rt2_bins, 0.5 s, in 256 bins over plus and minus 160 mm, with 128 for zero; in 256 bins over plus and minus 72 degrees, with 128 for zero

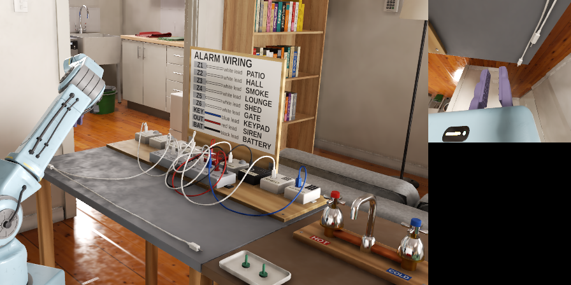R 681 155 924, 10 16 -98, -98 17 -7, 17. Base. Camera -759 -726 1344, 93 25 -28, 27 -96 4

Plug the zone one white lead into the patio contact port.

0 101 204 85 157 129 104 195 128 128 128
